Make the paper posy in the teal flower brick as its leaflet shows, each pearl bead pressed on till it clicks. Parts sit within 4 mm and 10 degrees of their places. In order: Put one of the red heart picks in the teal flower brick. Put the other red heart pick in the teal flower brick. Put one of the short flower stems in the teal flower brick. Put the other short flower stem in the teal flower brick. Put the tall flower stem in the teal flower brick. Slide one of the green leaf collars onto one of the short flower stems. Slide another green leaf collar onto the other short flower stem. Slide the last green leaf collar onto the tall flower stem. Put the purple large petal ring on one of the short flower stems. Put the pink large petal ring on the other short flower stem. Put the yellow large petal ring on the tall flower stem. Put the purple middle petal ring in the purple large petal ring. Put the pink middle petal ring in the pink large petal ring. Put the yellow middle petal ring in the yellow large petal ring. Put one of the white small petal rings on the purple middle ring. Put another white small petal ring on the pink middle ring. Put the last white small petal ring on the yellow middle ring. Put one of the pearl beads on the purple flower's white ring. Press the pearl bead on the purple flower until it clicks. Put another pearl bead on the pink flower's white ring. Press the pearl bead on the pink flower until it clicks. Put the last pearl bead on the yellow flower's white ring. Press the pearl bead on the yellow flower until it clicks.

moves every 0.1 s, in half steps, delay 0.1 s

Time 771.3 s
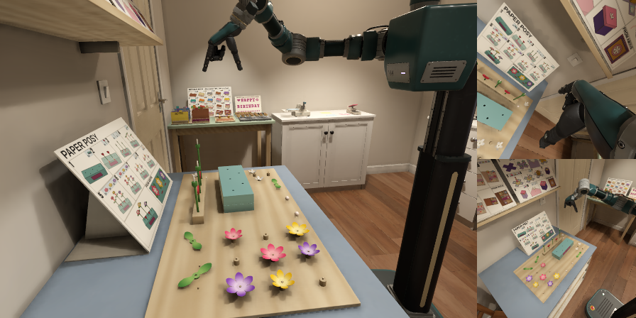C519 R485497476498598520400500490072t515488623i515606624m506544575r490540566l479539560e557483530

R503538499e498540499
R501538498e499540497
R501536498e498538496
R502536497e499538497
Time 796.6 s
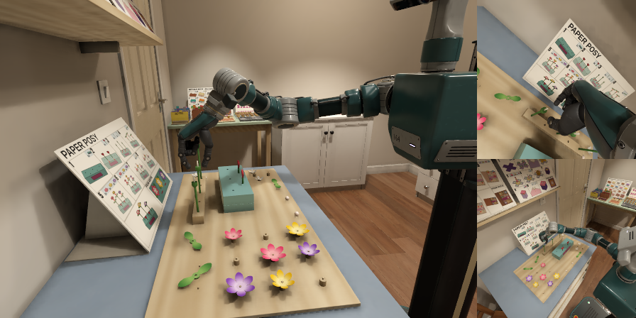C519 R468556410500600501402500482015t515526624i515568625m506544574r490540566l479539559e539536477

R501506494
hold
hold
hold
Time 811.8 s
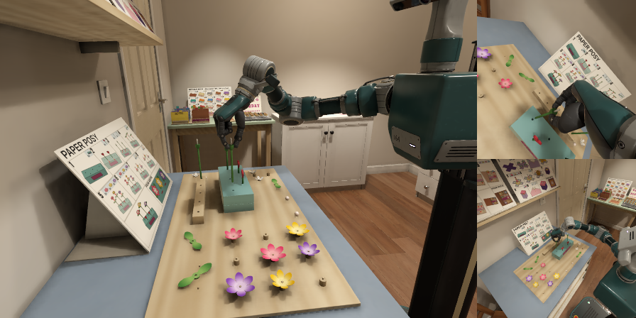C519 R492547426500600500410500456004t515532624i516558625m507545563r489542556l478542551e550537501

R500508496501500498500
R500516496504500498500
R499520497
R501516498t502511497i501490497r500501500
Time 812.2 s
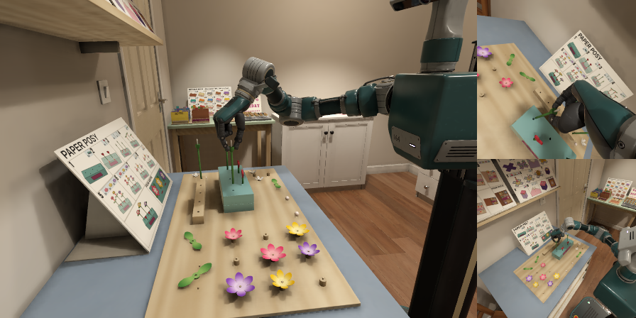C519 R491550426501600501410501456004t515532624i516558625m507545563r489542556l478542551e550538500

R501512498
R502510497
R502510497
R504510498
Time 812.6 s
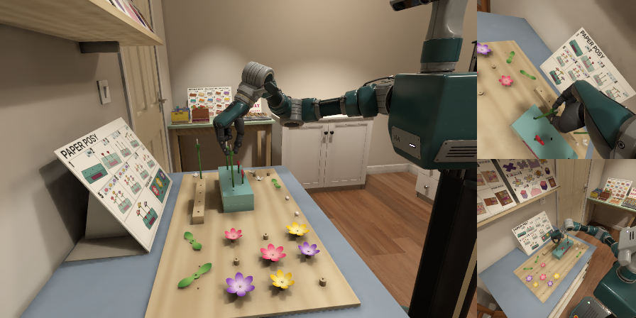C519 R491552425501600501410501456004t516533624i516559626m507545563r490543556l478542551e551539501

R503510499
R501510498
hold
hold
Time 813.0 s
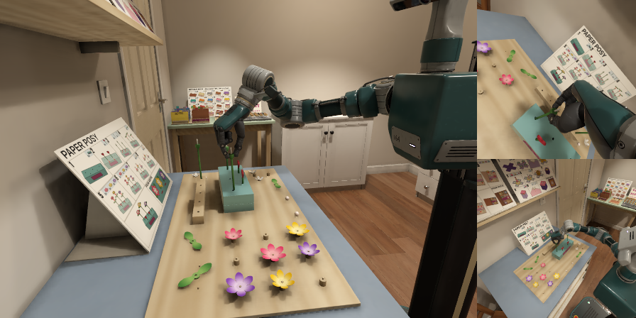C519 R491554425501600501410501456004t516533624i516559625m507545563r490543556l478542551e551540501

R501496498
R503488499
R501478498
R502472497
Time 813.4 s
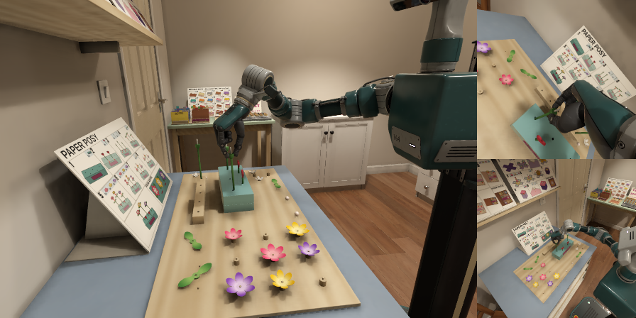C519 R491553426501600501410501456004t516533624i516559626m507545563r490543556l478542551e550539501

R504474498
R504480498
hold
hold
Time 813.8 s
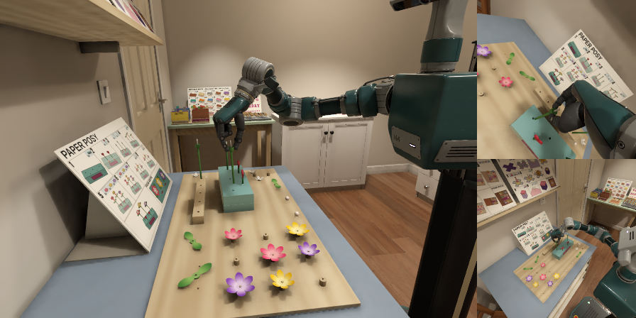C519 R491548426501600501410501456004t516533624i516559626m507545563r490543556l478542551e550537500

hold
R504506498498500503500
R504512498494500506500
R503514499
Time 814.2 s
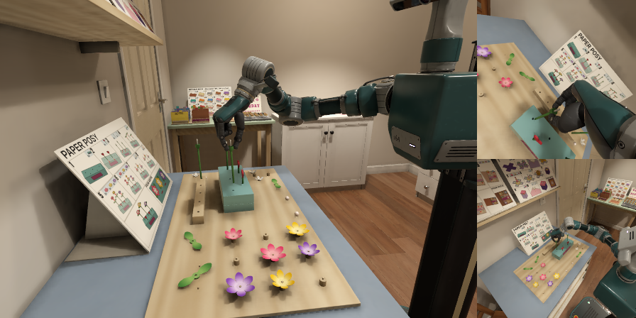C519 R491549425500600500410500456004t516533624i516559626m507545563r490543556l478542551e551539501

R503514499
R501512498
R501510498
R501508498
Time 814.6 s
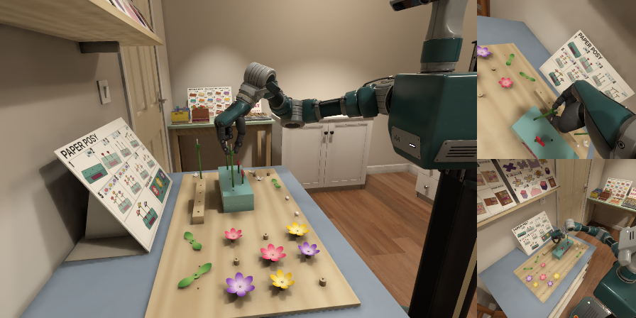C519 R491552426498600498410498456004t516533624i516559626m507545563r490543556l478542551e552541502

R502510497
R502510497
R504510498e505498508
Re505498508
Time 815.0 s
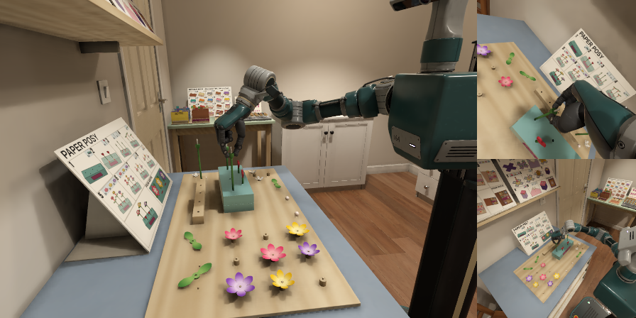C519 R491554425499600498410498456004t516533624i516559626m507545563r490543556l478542551e552541502

R501500498499500502500
hold
hold
R503508499t500510497i502488496
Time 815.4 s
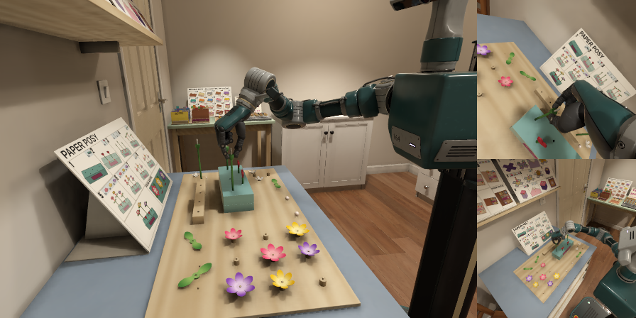C519 R491555425498600498410497456004t516533624i516559626m507545563r490543556l478542551e552541503

R505518499503500499500
R504524498
R501522498
R501520498
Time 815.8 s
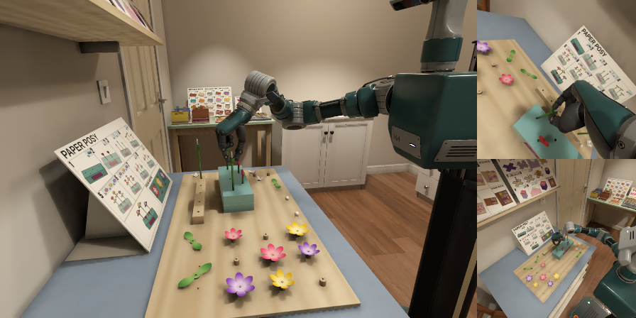C519 R492558426498600499410498456004t515533624i516558625m507545563r490543556l478542551e553543503

R504516498t500508498i501491497
R504508498t500503499i500497499
R501502498t500499500i500501500
Rt500499500i500501500
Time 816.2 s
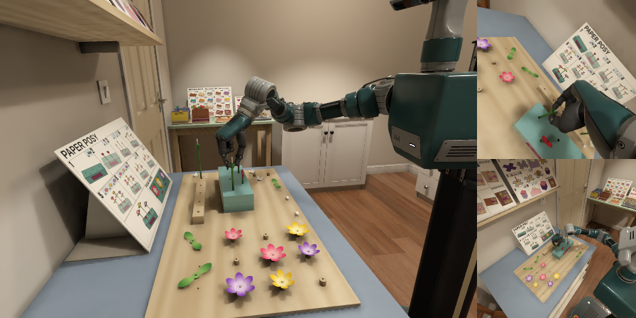C519 R492561426498600499410498456004t515532624i516559626m507545563r490543556l478542551e554544503

Rt500498500i500502500
Rt501498500i500502500
Rt500495500i499506500m500500502r500499501l500499501
Rt500497500m500499505r500499502l501497503
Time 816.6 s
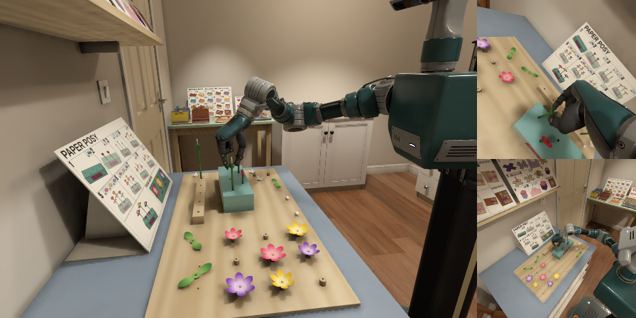C519 R491561426498600499410498456009t515529624i516562626m507545563r490543556l478542551e554544503

Rm500499504r500498506l501497504
Rm500498505r500499504l501499505
Rm500498504
Rm499499504r500498503l501500502
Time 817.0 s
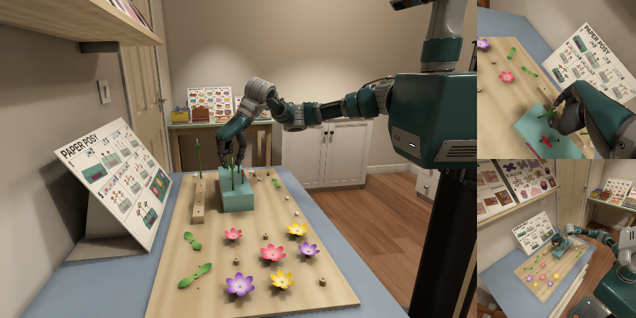C519 R491561426498600499410498456013t515527624i515567626m507543569r490541561l478539556e554544503

Rr500498503l500500502
Rm500501502r500499503
Rl500500502
R502496497r500501502
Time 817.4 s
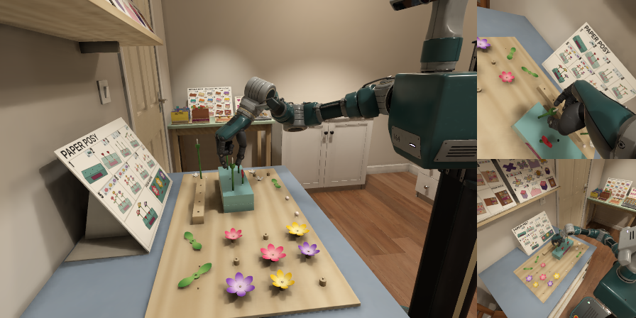C519 R491561426498600499410498456013t515527624i515567626m506542572r490539564l478539558e554544503

R502484497m500501502l501500501
R503468499
R502454501
R498448503t500499501i500501500
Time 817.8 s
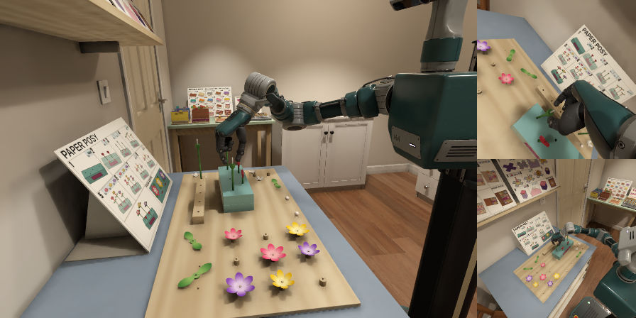C519 R492556426498600499410498456013t515527624i515567626m507543574r490540566l479539559e553542503

R483448520
R469452544t500499500
R454462565
R445474579
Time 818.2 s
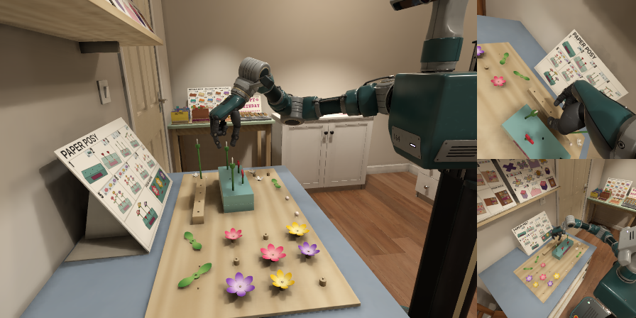C519 R485546435498600499410498456015t515526624i515568626m507543574r490540566l479539559e552536504

R439486585501500498500
R439494585
R441500583
R445504579
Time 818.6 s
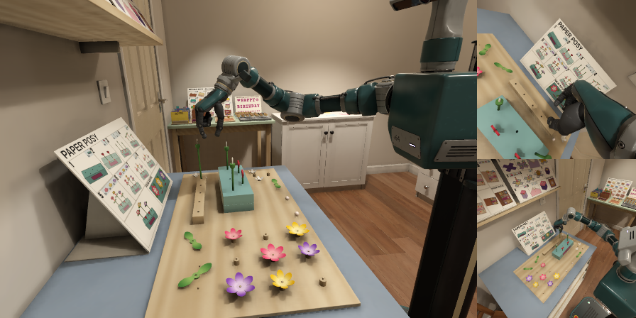C519 R472544453500600499410500456015t515525624i515568626m507543574r490540566l479539559e553534506

R452510569
R459514557
R471514541502500501500
R481514528
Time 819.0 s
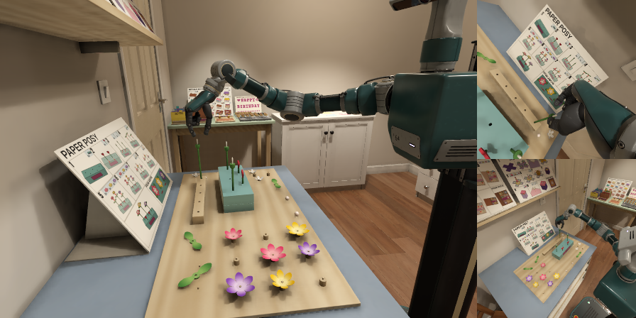C519 R463547466500600499410500456015t515525624i515568626m507543574r490540566l479539559e553533506

R492508514
hold
hold
hold
hold
